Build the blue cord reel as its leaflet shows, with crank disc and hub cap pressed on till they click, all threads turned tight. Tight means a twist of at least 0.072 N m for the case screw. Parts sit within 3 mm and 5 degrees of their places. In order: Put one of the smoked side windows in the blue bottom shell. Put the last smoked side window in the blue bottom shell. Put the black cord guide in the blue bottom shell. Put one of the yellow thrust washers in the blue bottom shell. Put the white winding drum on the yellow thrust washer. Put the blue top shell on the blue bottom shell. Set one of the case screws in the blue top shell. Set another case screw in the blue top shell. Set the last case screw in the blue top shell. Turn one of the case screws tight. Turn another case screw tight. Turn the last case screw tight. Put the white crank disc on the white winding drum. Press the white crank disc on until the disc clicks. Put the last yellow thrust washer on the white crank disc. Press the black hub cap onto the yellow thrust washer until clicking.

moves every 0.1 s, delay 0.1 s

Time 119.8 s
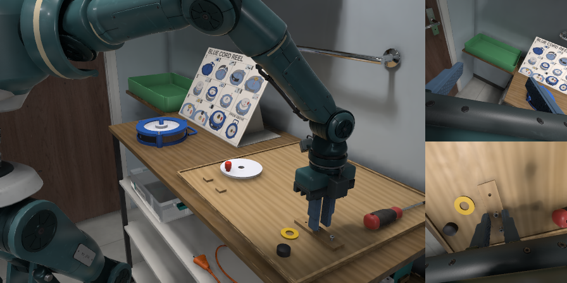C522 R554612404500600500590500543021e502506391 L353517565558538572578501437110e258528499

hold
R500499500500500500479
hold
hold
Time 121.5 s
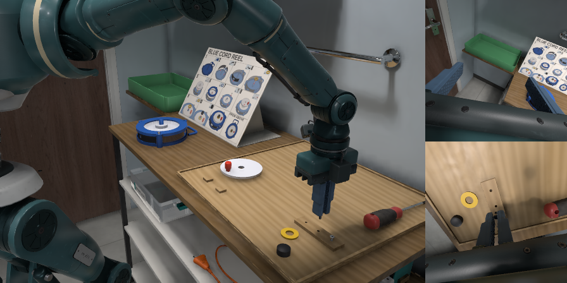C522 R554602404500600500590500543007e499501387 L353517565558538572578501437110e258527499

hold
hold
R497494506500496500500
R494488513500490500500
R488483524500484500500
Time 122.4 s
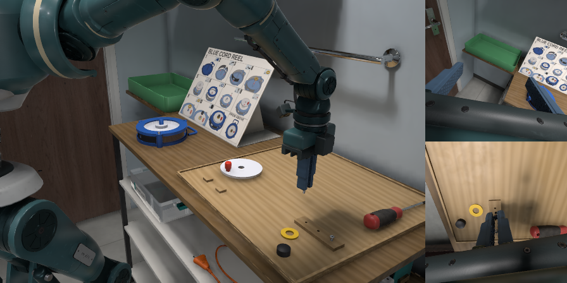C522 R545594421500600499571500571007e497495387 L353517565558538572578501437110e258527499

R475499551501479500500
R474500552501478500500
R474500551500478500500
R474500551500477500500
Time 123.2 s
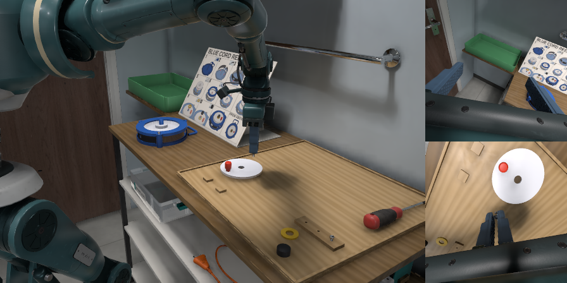C522 R524594460501600500517500599007e506505397 L353517565558538572578501437110e258527499

R474500551501478500500
R474499551501477500500
R474499550500477500500
R474500550500478500500
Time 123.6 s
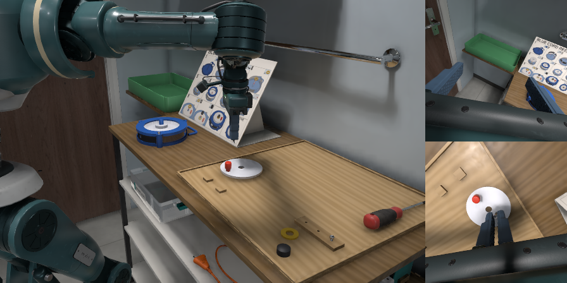C522 R512594484500600500479500598007e513526414 L353517565558538572578501437110e258527499

R474500551500478499500
R474499551501477499500e497532552
R474499551501477499500e494525552
R474499550500478499500
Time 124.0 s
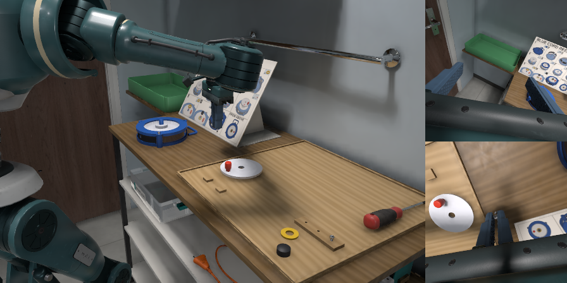C522 R502594503500600500452500588007e512538430 L353517565558538572578501437110e258527499

R474500549500478499500
R474499550500477499500
R474499550500477500500
R474499549501478500500
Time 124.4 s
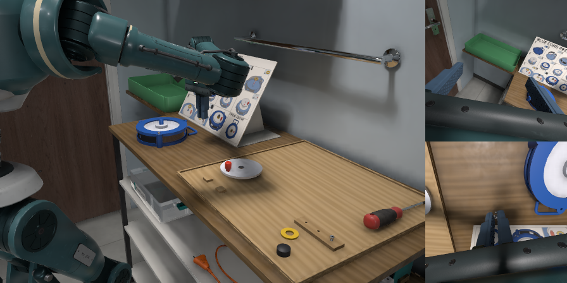C522 R490594527500600500423500564007e504546458 L353517565558538572578501437110e258527499

R474500549501478499500
R475500548501478499500
R477502544500480499500
R483509534501485499500
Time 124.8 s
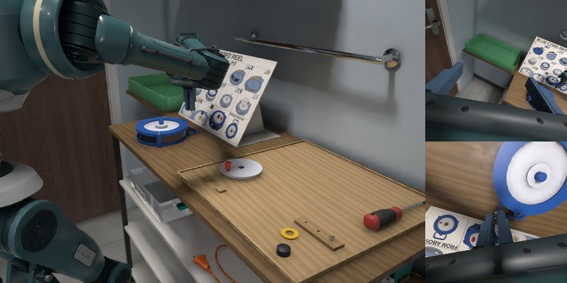C522 R479594547499600500407499536007e493545478 L353517565558538572578501437110e258528499

R490517521501490499500
R496522509501495500500
R499521503
R500513500
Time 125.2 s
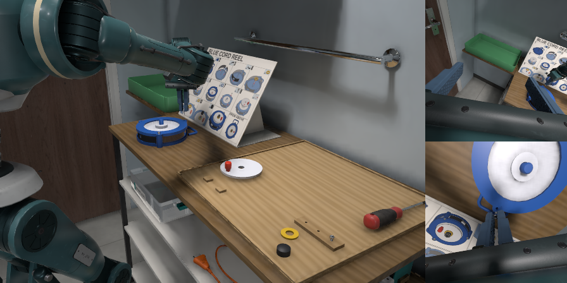C522 R475600555500600500403500524007e488546482 L353517565558538572578501437110e258528499

hold
hold
hold
hold
R500502500499500500500
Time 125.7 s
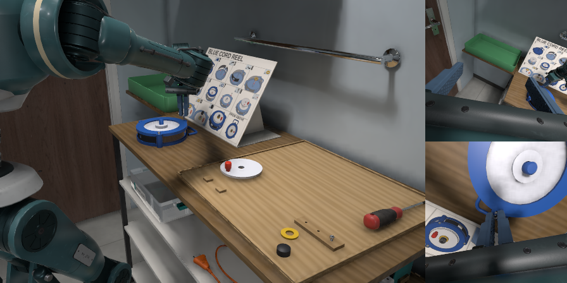C522 R475603555500600501403500524007e487547482 L353517565558538572578501437110e258528499

R500503501
R499504501
R500504501
R500504500
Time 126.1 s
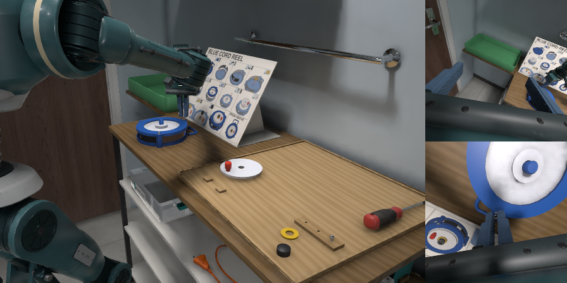C522 R475605556500600500403500524007e486548483 L353517565558538572578501437110e258528499

hold
hold
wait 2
R499501501
R499503501
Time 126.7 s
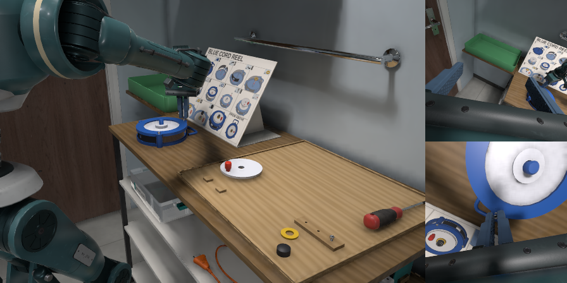C522 R475605556500600500403500524007e486548483 L353517565558538572578501437110e258528499

R499505500
R500505500
R500505500
hold
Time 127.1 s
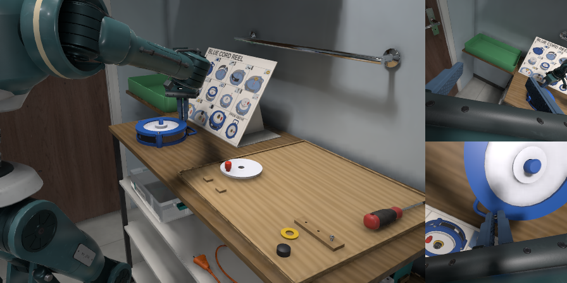C522 R474607556500600500403500524008e486548483 L353517565558538572578501437110e258528499

hold
hold
R500502500500524500500
R500502500500548501500
R500502500501559501500e495510499
